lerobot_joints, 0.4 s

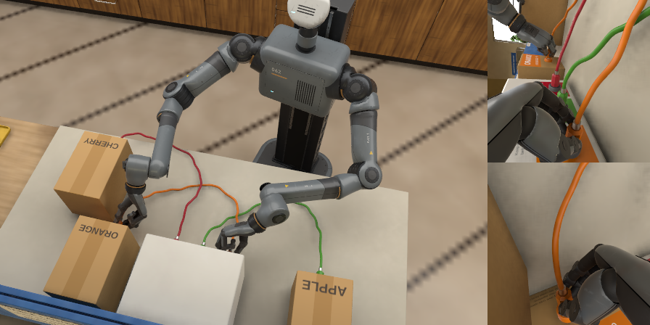R joints 52 44 -37 71 51 -64 -110, 788 -328 66, 83 -36 -42, -13 61 -78, 13, tips 13 31 123, 25 61 126, 6 60 126, -14 43 56. L joints 48 36 -44 92 46 -45 -38, 723 49 71, 68 8 -73, -18 98 -6, 14, tips 17 -31 123, 25 -63 125, 6 -60 126, -14 -43 56. Torso joints 565. Base. Camera 1124 300 1359, -48 -24 -84, -45 89 0
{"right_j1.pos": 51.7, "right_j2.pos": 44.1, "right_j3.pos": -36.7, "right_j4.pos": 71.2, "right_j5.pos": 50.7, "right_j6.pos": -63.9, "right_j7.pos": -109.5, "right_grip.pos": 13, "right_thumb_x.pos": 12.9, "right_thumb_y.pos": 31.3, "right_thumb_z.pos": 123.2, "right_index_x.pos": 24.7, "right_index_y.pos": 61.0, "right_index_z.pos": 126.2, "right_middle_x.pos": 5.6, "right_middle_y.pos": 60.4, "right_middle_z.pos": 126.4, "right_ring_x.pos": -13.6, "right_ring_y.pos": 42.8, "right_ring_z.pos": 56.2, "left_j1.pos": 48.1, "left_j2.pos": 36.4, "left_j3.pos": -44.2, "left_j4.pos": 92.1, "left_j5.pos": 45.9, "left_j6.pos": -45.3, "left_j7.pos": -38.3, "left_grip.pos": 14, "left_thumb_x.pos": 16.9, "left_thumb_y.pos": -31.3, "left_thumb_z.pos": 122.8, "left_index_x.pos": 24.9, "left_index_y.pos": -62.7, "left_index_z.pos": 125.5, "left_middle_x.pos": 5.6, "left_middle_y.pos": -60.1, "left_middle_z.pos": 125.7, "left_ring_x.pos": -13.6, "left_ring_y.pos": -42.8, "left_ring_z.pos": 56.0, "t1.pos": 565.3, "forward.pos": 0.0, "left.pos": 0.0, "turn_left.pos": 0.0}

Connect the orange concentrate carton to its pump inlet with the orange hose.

{"right_j1.pos": 56.0, "right_j2.pos": 41.0, "right_j3.pos": -37.9, "right_j4.pos": 63.3, "right_j5.pos": 51.8, "right_j6.pos": -62.2, "right_j7.pos": -113.0, "right_grip.pos": 0, "right_thumb_x.pos": 23.2, "right_thumb_y.pos": 74.6, "right_thumb_z.pos": 100.2, "right_index_x.pos": 22.6, "right_index_y.pos": 32.9, "right_index_z.pos": 113.1, "right_middle_x.pos": 5.6, "right_middle_y.pos": 36.3, "right_middle_z.pos": 112.7, "right_ring_x.pos": -13.4, "right_ring_y.pos": 42.3, "right_ring_z.pos": 56.5, "left_j1.pos": 48.5, "left_j2.pos": 36.2, "left_j3.pos": -44.3, "left_j4.pos": 90.9, "left_j5.pos": 46.3, "left_j6.pos": -45.1, "left_j7.pos": -38.8, "left_grip.pos": 0, "left_thumb_x.pos": 22.6, "left_thumb_y.pos": -71.3, "left_thumb_z.pos": 102.5, "left_index_x.pos": 22.8, "left_index_y.pos": -37.3, "left_index_z.pos": 114.3, "left_middle_x.pos": 5.6, "left_middle_y.pos": -37.4, "left_middle_z.pos": 112.4, "left_ring_x.pos": -13.4, "left_ring_y.pos": -42.5, "left_ring_z.pos": 56.3, "t1.pos": 565.5, "forward.pos": -0.4, "left.pos": 0.0, "turn_left.pos": -0.2}
